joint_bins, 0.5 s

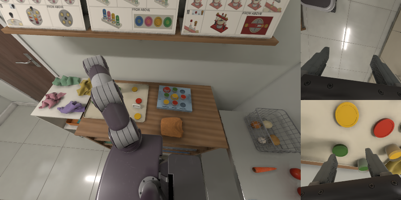R joints 59 45 29 75 -8 12 13, 325 -635 101, 15 -30 -94, 89 45 0, 64. L joints 43 17 33 100 0 31 -43, 322 432 191, 0 0 -100, 0 100 0, 94. Torso joints 810. Base. Head -86 57. Camera -54 -70 842, 4 -54 -84, -100 -7 0

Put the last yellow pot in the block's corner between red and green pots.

96 170 100 77 148 156 95 174 128 128 128 128 128 128 128 255 128 128 128 128 128 128
